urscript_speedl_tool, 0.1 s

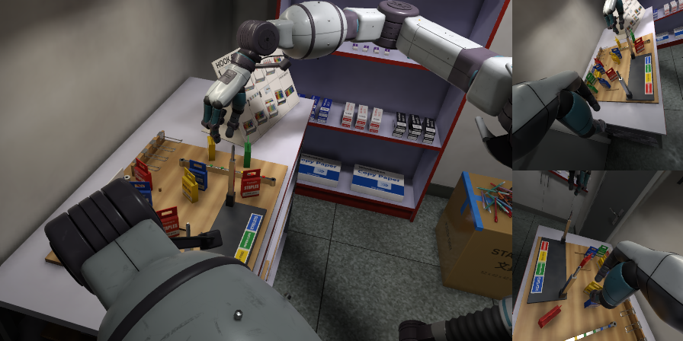R -42 544 862, -2 100 -8, -71 -7 -70, 9, tips 21 37 153, 24 79 155, 9 54 92. L -136 504 375, 0 100 0, 34 0 -94, 11, tips 21 -36 153, 23 -81 155, 9 -54 93. Base. Camera 756, 5 60 80, 100 -8 0

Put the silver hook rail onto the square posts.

speedl(in_tool([-0.105, -0.182, 0.136, 0.02, -0.02, -0.86]), a=5) # right
rq_move(236) # right
set_thumb([0.000, 0.000, 0.000]) # right
set_index([0.000, 0.000, 0.000]) # right
set_middle([0.000, 0.000, 0.000]) # right
speedl(in_tool([0.000, 0.000, 0.000, 0.00, 0.00, 0.00]), a=5) # left
rq_move(230) # left
set_thumb([0.000, 0.000, 0.000]) # left
set_index([0.000, 0.000, 0.000]) # left
set_middle([0.000, 0.000, 0.000]) # left
set_base([0.000, 0.000, 0.00])
